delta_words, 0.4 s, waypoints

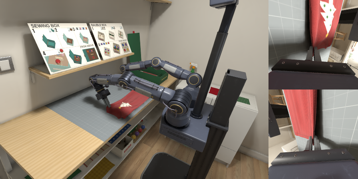R 68 648 1304, 52 79 -32, -67 61 42, 6. L -134 648 986, 52 79 -33, 67 -61 -43, 4. Base. Camera 684, 4 45 89, 100 -9 0

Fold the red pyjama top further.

R left 6 down 2 away 2 tipaway 0 open 1 L left 6 down 2 away 4 tipaway 0 close 3 B500500500
